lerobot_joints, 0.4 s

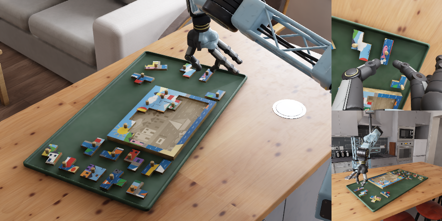R joints 12 72 -47 65 45 57 113, 750 -523 66, -5 -14 -99, -98 -17 7, 32, tips 0 -28 176, 30 124 157, 0 26 179, -30 122 159. Torso joints 724. Base. Camera 73 1161 1160, 37 -73 -58, -90 -44 -3
{"j1.pos": 12.1, "j2.pos": 72.4, "j3.pos": -47.3, "j4.pos": 65.1, "j5.pos": 44.7, "j6.pos": 57.2, "j7.pos": 113.1, "grip.pos": 21, "thumb_x.pos": 0.0, "thumb_y.pos": -28.4, "thumb_z.pos": 176.3, "index_x.pos": 30.3, "index_y.pos": 124.4, "index_z.pos": 156.7, "middle_x.pos": 0.0, "middle_y.pos": 26.4, "middle_z.pos": 178.7, "ring_x.pos": -30.3, "ring_y.pos": 122.4, "ring_z.pos": 159.1, "t1.pos": 724.4, "forward.pos": 0.0, "left.pos": 0.0, "turn_left.pos": 0.0}

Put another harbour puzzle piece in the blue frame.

{"j1.pos": 13.5, "j2.pos": 73.7, "j3.pos": -47.1, "j4.pos": 62.9, "j5.pos": 44.7, "j6.pos": 57.5, "j7.pos": 113.4, "grip.pos": 15, "thumb_x.pos": 0.0, "thumb_y.pos": -22.4, "thumb_z.pos": 175.3, "index_x.pos": 30.3, "index_y.pos": 123.8, "index_z.pos": 157.4, "middle_x.pos": 0.0, "middle_y.pos": 20.4, "middle_z.pos": 177.7, "ring_x.pos": -30.3, "ring_y.pos": 125.0, "ring_z.pos": 156.6, "t1.pos": 724.4, "forward.pos": 0.3, "left.pos": 0.0, "turn_left.pos": 0.0}
